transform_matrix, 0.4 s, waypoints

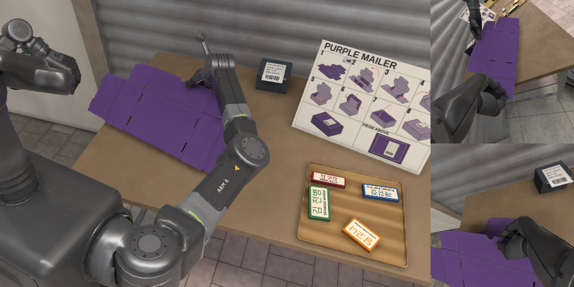R 662 73 925, -20 73 -65, 90 -12 -41, 0, tips 18 45 122, 21 57 125, 5 54 123, -12 49 120, -27 56 109. L 485 425 909, -2 3 -100, -45 89 4, 0, tips 15 -48 119, 23 -55 126, 4 -47 124, -12 -51 122, -27 -53 110. Base. Camera -127 -415 1651, 61 30 -74, 45 -89 1
right matrix: 0.382 0.903 -0.196 0.662 0.667 -0.122 0.735 0.073 0.640 -0.412 -0.649 0.925; gripper: 0.000; thumb: 0.018 0.045 0.122; index: 0.021 0.057 0.125; middle: 0.005 0.054 0.123; ring: -0.012 0.049 0.120; little: -0.027 0.056 0.109
left matrix: -0.892 -0.451 -0.017 0.485 -0.452 0.892 0.034 0.425 0.000 0.038 -0.999 0.909; gripper: 0.000; thumb: 0.015 -0.048 0.119; index: 0.023 -0.055 0.126; middle: 0.004 -0.047 0.124; ring: -0.012 -0.051 0.122; little: -0.027 -0.053 0.110
base: 0.000 0.000 0.000

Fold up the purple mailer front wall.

right matrix: 0.335 0.927 -0.168 0.646 0.665 -0.107 0.739 0.070 0.667 -0.360 -0.652 0.943; thumb: 0.016 0.073 0.105; index: 0.019 0.032 0.112; middle: 0.005 0.049 0.121; ring: -0.012 0.049 0.119; little: -0.027 0.055 0.108
left matrix: -0.901 -0.434 -0.018 0.474 -0.435 0.900 0.037 0.425 0.000 0.041 -0.999 0.912; thumb: 0.013 -0.044 0.121; index: 0.023 -0.053 0.126; middle: 0.004 -0.049 0.125; little: -0.028 -0.053 0.110
